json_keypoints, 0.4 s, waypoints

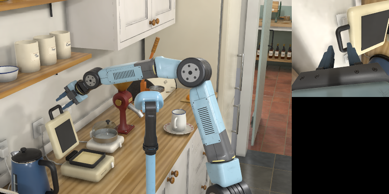R 279 794 1246, 0 79 -61, 0 -61 -79, 37. Camera -1125 -168 1855, 88 34 -33, 36 -93 -1
{"arm": {"points": [279.4, 698.9, 1319.6, 279.0, 811.2, 1268.5, 279.0, 776.5, 1223.8]}}

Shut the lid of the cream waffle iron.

{"arm": {"points": [278.4, 701.4, 1319.2, 277.7, 813.8, 1268.5, 277.7, 779.4, 1223.6]}}
